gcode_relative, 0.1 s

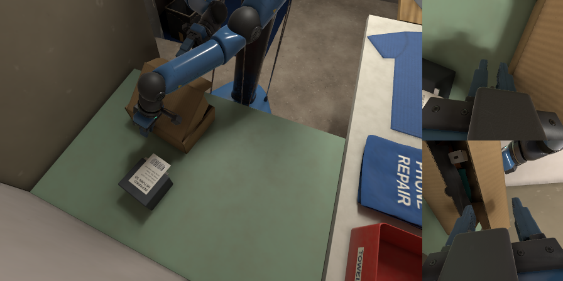R 412 -94 183, 95 -13 -28, 28 -4 96, 60. L 668 -114 78, 18 -29 -94, -98 -2 -18, 18. Base. Camera 897 267 702, -41 -23 -88, -44 90 -2

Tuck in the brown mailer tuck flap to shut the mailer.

T1 G91 G1 X0.8 Y0.4 Z8.1 A0.5 B3.3 C0.0 S59.9
T2 G91 G1 X-1.8 Y-1.2 Z0.1
